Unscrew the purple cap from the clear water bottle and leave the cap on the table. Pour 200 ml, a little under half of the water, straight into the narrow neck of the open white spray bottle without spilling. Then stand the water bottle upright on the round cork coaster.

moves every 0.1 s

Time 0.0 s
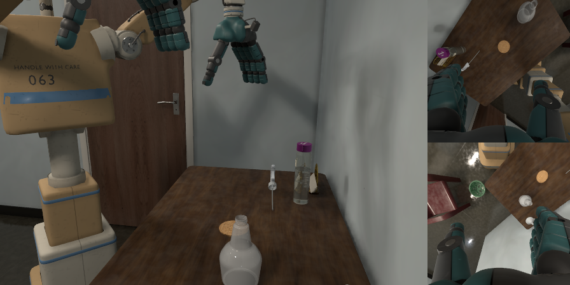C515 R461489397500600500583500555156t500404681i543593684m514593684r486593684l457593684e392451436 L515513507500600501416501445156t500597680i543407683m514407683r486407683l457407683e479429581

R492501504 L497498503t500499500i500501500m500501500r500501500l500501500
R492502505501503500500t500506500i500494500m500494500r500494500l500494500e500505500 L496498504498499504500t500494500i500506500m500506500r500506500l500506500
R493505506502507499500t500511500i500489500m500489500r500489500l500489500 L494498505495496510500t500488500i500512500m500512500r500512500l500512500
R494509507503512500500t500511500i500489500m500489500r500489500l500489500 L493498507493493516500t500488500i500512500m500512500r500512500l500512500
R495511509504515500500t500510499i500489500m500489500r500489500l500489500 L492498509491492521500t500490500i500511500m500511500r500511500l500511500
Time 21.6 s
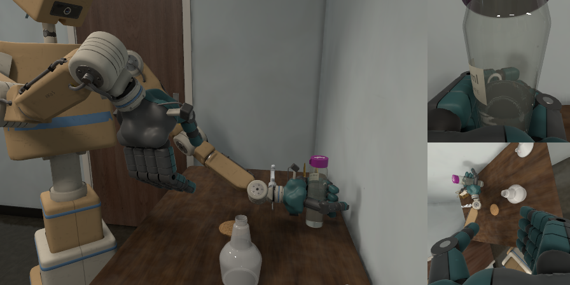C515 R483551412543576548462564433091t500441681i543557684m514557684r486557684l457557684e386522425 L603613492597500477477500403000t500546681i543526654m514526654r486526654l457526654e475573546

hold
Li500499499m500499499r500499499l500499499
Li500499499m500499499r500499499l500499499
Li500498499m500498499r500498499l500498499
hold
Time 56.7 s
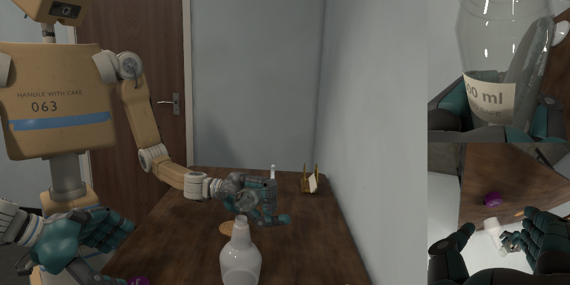C515 R444607406567561543471468590109t500431680i543566684m514566684r486566684l457566684e345578440 L547592449592500462489595472000t500554682i543532638m514532638r486532638l457532638e440590544

L499500502503500500500
L499498502504500500500
L499495501504500500500
L499493501505500499500
L499493501505500499500
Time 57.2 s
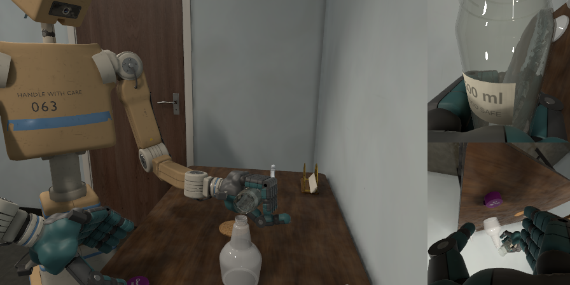C515 R444607406567561543471468590109t500431680i543566684m514566684r486566684l457566684e345578440 L547591450592500462490597478000t500554682i543532638m514532638r486532638l457532638e441590545

L499493502504500499500
L499494502503500499500
L499495502503500500500
L499495501
L499496501501500500500
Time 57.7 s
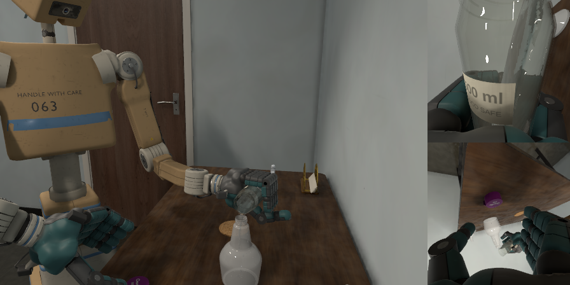C515 R444607406567561543471468590109t500431680i543566684m514566684r486566684l457566684e345578440 L547589451592501462493598483000t500554682i543532638m514532638r486532638l457532638e441590546

hold
L499498500501500501500
L498497500
hold
L498497500501500500500
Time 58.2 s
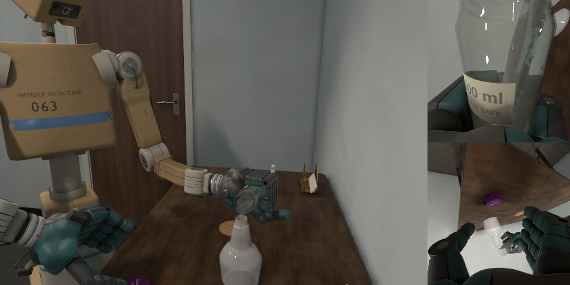C515 R444607406567561543471468590109t500431680i543566684m514566684r486566684l457566684e345578440 L547589451592501462493598484000t500554682i543532638m514532638r486532638l457532638e441590546

L499497500
hold
hold
L499497501501500501500
hold
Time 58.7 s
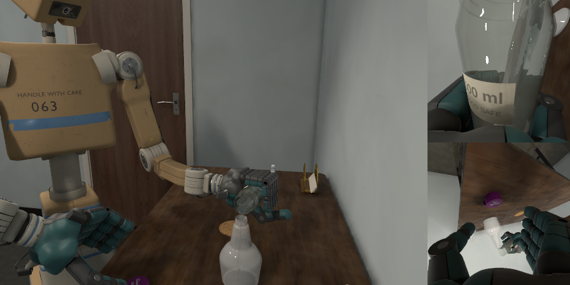C515 R444607406567561543471468590109t500431680i543566684m514566684r486566684l457566684e345578440 L547589451592500462493599485000t500554682i543532638m514532638r486532638l457532638e441590546

hold
hold
L498497500501500500500
hold
hold
